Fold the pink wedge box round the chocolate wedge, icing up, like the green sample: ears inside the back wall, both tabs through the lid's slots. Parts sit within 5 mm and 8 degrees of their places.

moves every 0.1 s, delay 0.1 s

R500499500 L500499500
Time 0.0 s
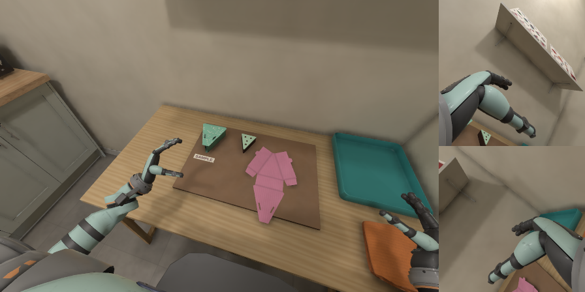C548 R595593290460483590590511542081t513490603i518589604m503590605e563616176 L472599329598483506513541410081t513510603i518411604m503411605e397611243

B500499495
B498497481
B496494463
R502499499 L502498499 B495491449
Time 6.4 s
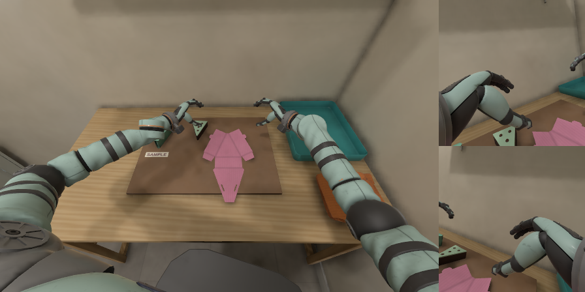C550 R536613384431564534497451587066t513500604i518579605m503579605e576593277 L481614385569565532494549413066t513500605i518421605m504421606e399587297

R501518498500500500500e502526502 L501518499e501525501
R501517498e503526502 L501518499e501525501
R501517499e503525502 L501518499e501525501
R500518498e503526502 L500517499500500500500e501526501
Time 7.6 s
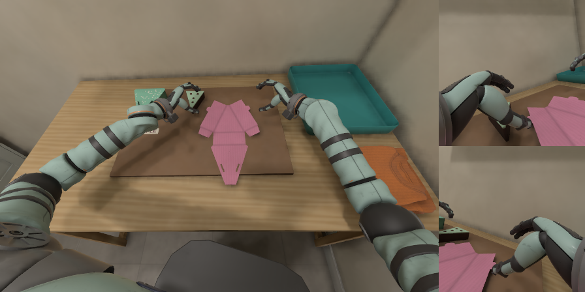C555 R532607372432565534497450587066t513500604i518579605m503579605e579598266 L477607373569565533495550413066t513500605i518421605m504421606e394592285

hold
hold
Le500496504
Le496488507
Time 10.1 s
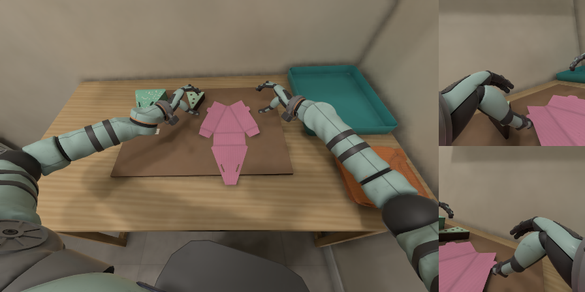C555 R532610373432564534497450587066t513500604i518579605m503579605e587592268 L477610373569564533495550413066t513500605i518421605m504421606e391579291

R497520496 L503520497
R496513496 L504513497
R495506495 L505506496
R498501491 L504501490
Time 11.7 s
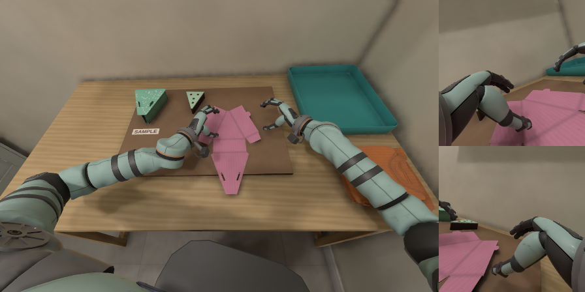C555 R536615358432564535497450587066t513500604i518579605m503579605e597598256 L496615351558568545498557418066t512500604i518421605m504421606e400597287

hold
L500499499
hold
hold
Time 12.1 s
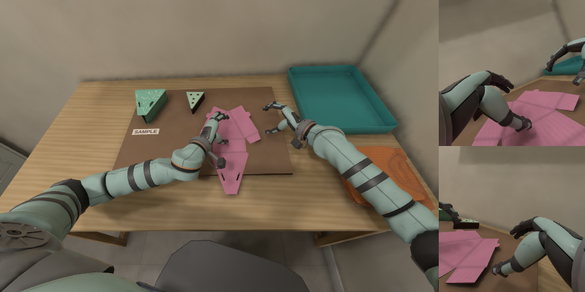C555 R537615355432564535497450587066t513500604i518579605m503579605e598598254 L502616347554569549499559419066t512500604i518421605m504421606e406602286

hold
hold
L500498498
hold
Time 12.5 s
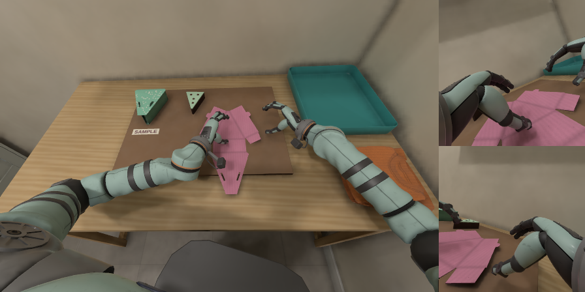C555 R537615355432564534497450587066t513500604i518579605m503579605e598598254 L502616347554569549499559419066t512500604i518421605m504421606e406602286

L500498499
hold
hold
Re507490506
R499498499e516475512
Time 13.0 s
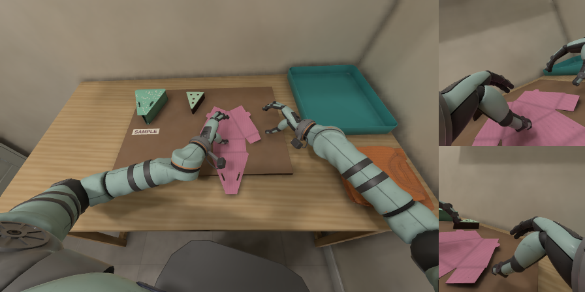C555 R537615355432564534497450587066t513500604i518579605m503579605e598598254 L502615347554569549499559419066t512500604i518421605m504421606e406602286

Re518469514
R500498498e513473512
Re508481509
hold
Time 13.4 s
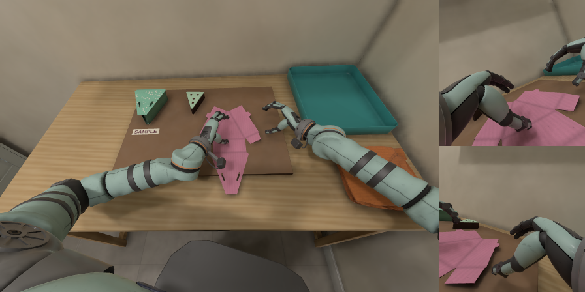C555 R537615355432564535497450587066t513500604i518579605m503579605e604588258 L502616347554569549499559419066t512500604i518421605m504421606e406602286

hold
hold
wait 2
R497508500500499500500 L500506501
R494517500 L500513502500499500500
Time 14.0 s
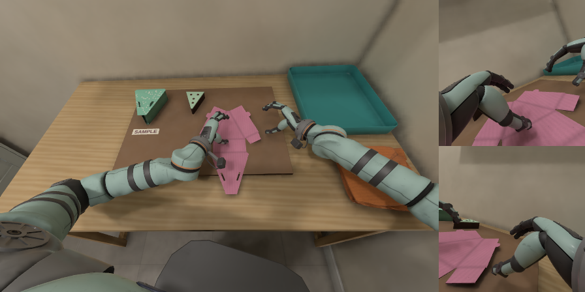C555 R537615355432564534497450587066t513500604i518579605m503579605e605586259 L502615347554569549499559419066t512500604i518421605m504421606e406602286

R491513498 L499512501
R489505496 L499507500
R488501494 Lt499502500
R486500493
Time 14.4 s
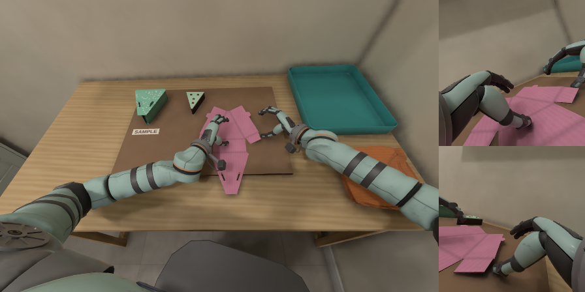C555 R533621355431564534496450587065t513501604i518579605m503579605e602588260 L501620348554569549499559419063t515497605i518421605m504421606e407604285

R486499492 Lt497506500
R488497492t500497500 Lt496507500
R488494492t500496500 Lt495509499
R490492493 Lt495510499
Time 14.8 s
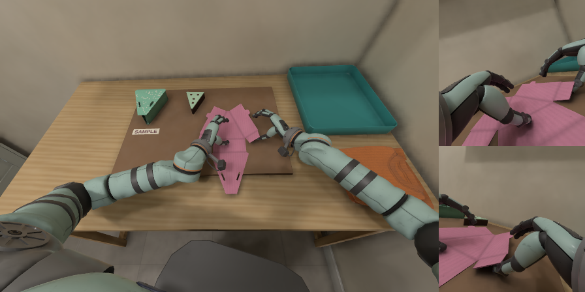C555 R528621352431565534496450587065t512501604i518579605m503579605e598596256 L501620348554569549499558419061t516495605i518421605m504421606e407604285

R493491497 Lt494511498
R494491502
R496492506t501500500 Lt493512497
R497493508t502501500 Lt493513497
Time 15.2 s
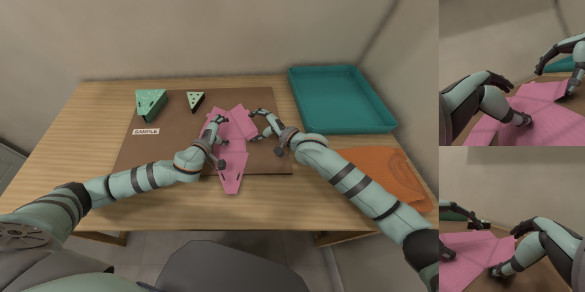C555 R525618351431564534496450587068t512498604i518579605m503579605e595600255 L501620348554569549500558419061t515495605i518421605m504421606e407604285

R497495510 L500502499t492514497
R497498511t501503501
R498501511t501504501 Lt492514497
R498503510 Lt491515497
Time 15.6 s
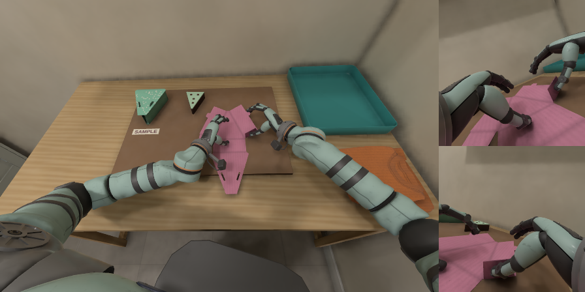C555 R523616355431564534496450587069t513497604i518579605m503579605e594597260 L502620348554569549500558419062t515496605i518421605m504421606e407604285

R498503509t500504500 Lt491516496
R500503507
R508501506t499503500 Lt491517495
R517498506 Lt490517495
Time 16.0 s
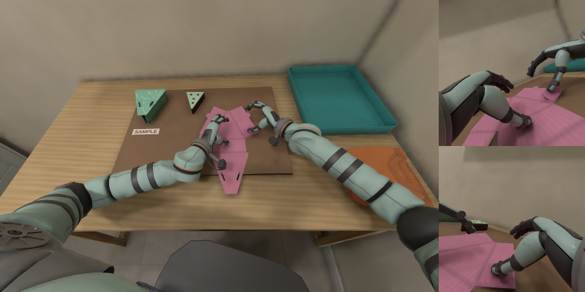C555 R523618360431564534496450587066t514501605i518579605m503579605e593593264 L502620348554569549500558419063t514497605i518421605m504421606e407604285

R523500507t498501500
R525501506t498500500 Lt490516495
R517500504t498499500 Lt490515495
Rt500498500 Lt491514495
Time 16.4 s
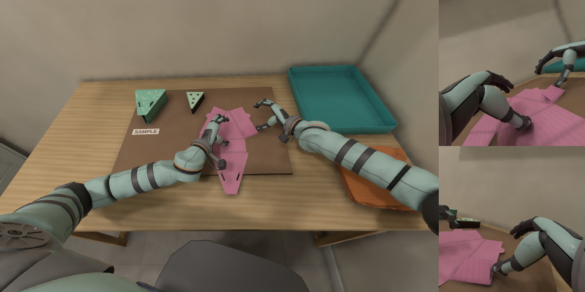C555 R532619363431564534496450586064t513502605i518579605m503579605e599581269 L502620348554569549500558419064t514498604i518421605m504421606e407604285

Lt491513496
Lt492511496
hold
hold
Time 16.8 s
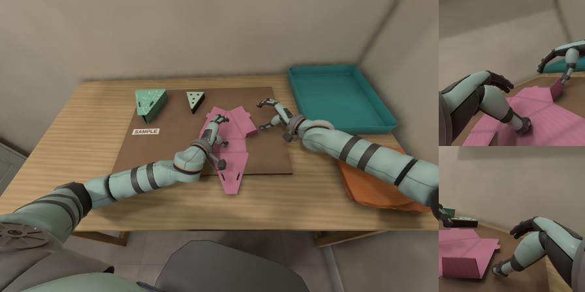C555 R533619363431564534496450587066t513500605i518579605m503579605e600578270 L502620348554569549500558419065t513499603i518421605m504421606e407604285

Lt492511497
hold
hold
R496504496
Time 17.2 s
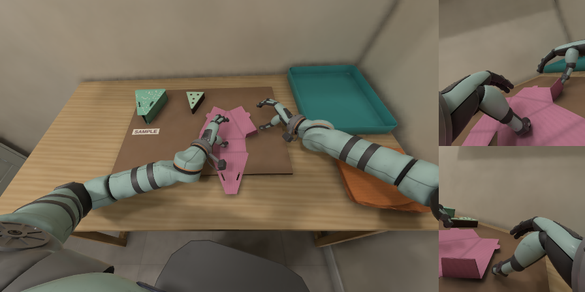C555 R533619363431564534496450587066t513500605i518579605m503579605e600578270 L502620348554569549500558419065t513499602i518421605m504421606e407604285

R494508494
R494505493
R493501494
R493493496
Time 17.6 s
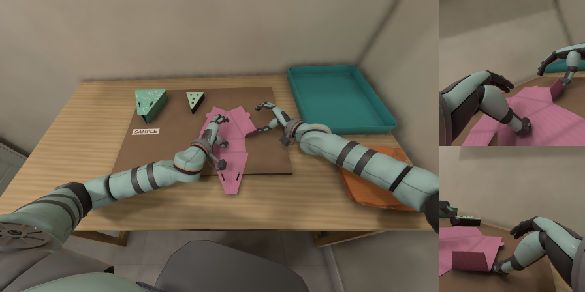C555 R531621361431564534496450587063t513503605i518579605m503579605e599582268 L502620348554569549500558419065t512499602i518421605m504421606e407604285

R493486497t500495499
R496488498 Lt493511498
hold
R504500501
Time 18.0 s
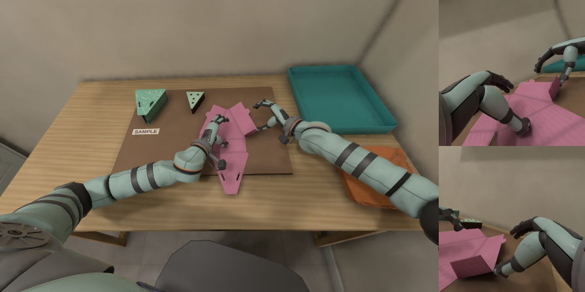C555 R530617361431564534496450587067t512499604i518579605m504579605e599586265 L502620348554569549500558419065t512499602i518421605m504421606e407604285

R508504504t502499500 Lt493511497
R506508503
R501510501t501501500
R495506497
